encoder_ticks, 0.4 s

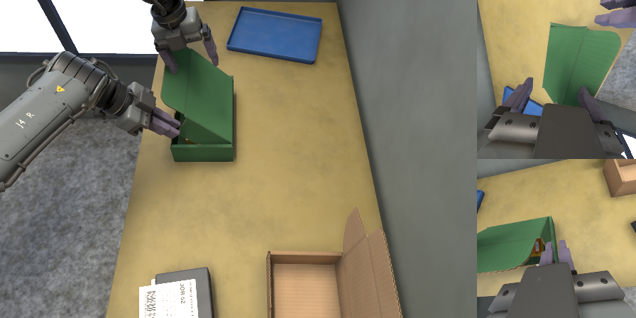R joints 63 48 -100 126 -40 -69 135, 432 -151 178, 67 4 -75, 4 -100 -1, 14. L joints 96 7 -108 96 -72 -10 91, 476 -8 243, 24 1 -97, -97 -3 -24, 90. Torso joints 561. Base. Camera 591 -599 800, -1 51 -86, 100 2 0
2767,2595,905,3485,1589,1259,3579,14,3140,2128,814,3145,1229,1934,3083,90,561,0,0,2048

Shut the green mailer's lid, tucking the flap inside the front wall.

2791,2624,1031,3368,1399,1579,3551,14,3069,2110,770,3178,1260,1846,3132,90,561,0,0,2048
